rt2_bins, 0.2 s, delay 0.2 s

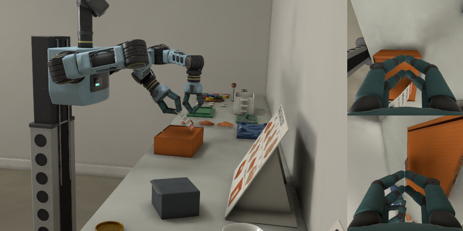R 433 95 170, 74 0 -67, -67 0 -74, 0, tips 18 -6 130, 19 6 130, -19 5 130, -19 -7 130. L 477 226 149, 0 0 -100, 100 -1 0, 0, tips 18 6 130, 19 -8 131, -19 -6 130, -19 7 130. Base. Camera 836 -1662 502, -23 95 -19, 97 24 2

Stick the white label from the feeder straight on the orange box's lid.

0 125 128 122 128 128 128 254 128 128 128 128 128 128 128 128 128 128 128 128 134 114 124 128 128 128 255 128 128 128 128 128 128 128 128 128 128 128 128 128 128 128
